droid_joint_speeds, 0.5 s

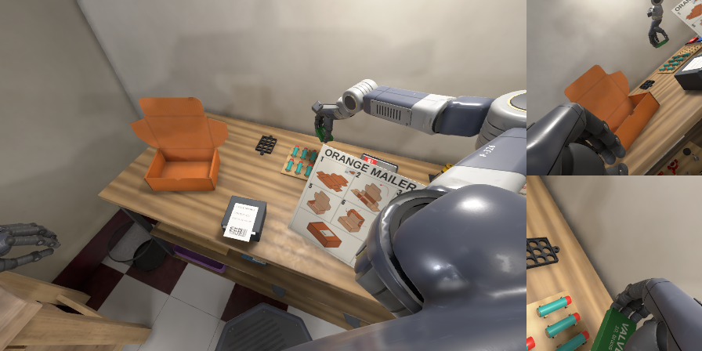R joints 72 97 -109 75 88 -39 24, 554 -498 152, 0 0 -100, 96 -28 0, 65, tips 15 8 124, 21 87 125, 4 88 125, -12 88 122, -27 83 109. L joints 86 73 -90 77 140 -69 -86, 466 334 177, 24 -44 -87, -42 76 -50, 5, tips 15 -37 124, 21 -57 125, 4 -57 125, -12 -58 122, -28 -59 109. Torso joints 605. Base. Head -26 50. Camera 102 -33 641, 57 -28 -77, -44 -90 0

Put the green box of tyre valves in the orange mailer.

[-0.11, -0.02, 0.09, 0.30, 0.10, 0.02, -0.35, 0.48, 0.000, 0.000, 0.000, 0.000, 0.000, 0.000, 0.000, 0.000, 0.000, 0.000, 0.000, 0.000, 0.000, 0.000, 0.000, 0.00, 0.00, 0.00, 0.00, 0.00, 0.00, 0.00, 0.94, 0.000, 0.000, 0.000, 0.000, 0.000, 0.000, 0.000, 0.000, 0.000, 0.000, 0.000, 0.000, 0.000, 0.000, 0.000, -0.001, 0.000, 0.000, 0.000, 0.00, 0.00]
